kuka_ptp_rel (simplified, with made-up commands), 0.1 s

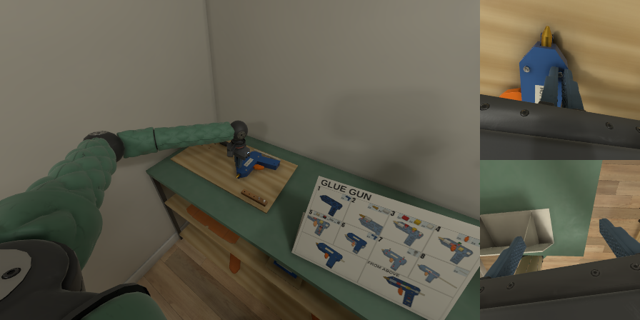R joints 101 81 -89 110 -84 100 -150, 645 -560 1167, 0 0 -100, 0 -100 0, 110. L joints 68 49 -81 99 74 -85 -149, 788 272 857, 0 0 -100, 32 95 1, 8. Torso joints 712. Base. Head 20 40. Camera 142 26 1480, 71 26 -65, 34 -94 0

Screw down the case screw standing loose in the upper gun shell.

L: PTP_REL {A1 -0.13, A2 -0.03, A3 0.21, A4 0.00, A5 -0.06, A6 -0.19, A7 9.32}
L: GRIP(22.7)
